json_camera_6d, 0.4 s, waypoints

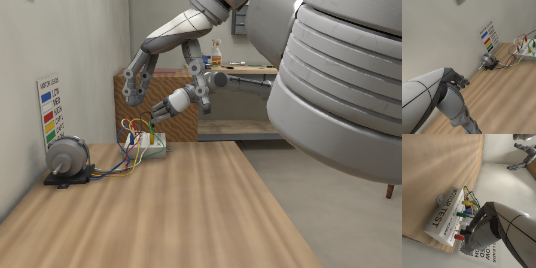R -165 -42 1056, -86 45 24, -14 24 -96, 0, tips 18 40 122, 19 63 123, 7 49 68, -11 47 61. L -51 -60 540, -2 96 29, 98 8 -18, 104, tips 9 10 133, 25 -112 135, 6 -113 135, -11 -113 131. Camera 1157, 2 -96 -29
{"right": {"position": [-0.165, -0.042, 1.056], "rotation": [0.486, 0.863, 0.141, -0.141, 0.237, -0.961], "gripper": 0.000, "thumb": [0.018, 0.040, 0.122], "index": [0.019, 0.063, 0.123], "middle": [0.007, 0.049, 0.068], "ring": [-0.011, 0.047, 0.061]}, "left": {"position": [-0.051, -0.060, 0.540], "rotation": [0.198, -0.279, 0.940, 0.980, 0.077, -0.183], "gripper": 0.104, "thumb": [0.009, 0.010, 0.133], "index": [0.025, -0.112, 0.135], "middle": [0.006, -0.113, 0.135], "ring": [-0.011, -0.113, 0.131]}}

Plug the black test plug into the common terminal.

{"right": {"position": [-0.165, -0.033, 1.058], "rotation": [0.461, 0.874, 0.153, -0.137, 0.241, -0.961], "gripper": 0.000, "thumb": [0.017, 0.042, 0.121], "index": [0.019, 0.060, 0.122], "middle": [0.007, 0.048, 0.070], "ring": [-0.011, 0.046, 0.063]}, "left": {"position": [-0.051, -0.060, 0.540], "rotation": [0.198, -0.278, 0.940, 0.980, 0.078, -0.183], "gripper": 0.104, "thumb": [0.009, 0.010, 0.133], "index": [0.025, -0.112, 0.135], "middle": [0.006, -0.113, 0.135], "ring": [-0.011, -0.113, 0.131]}}
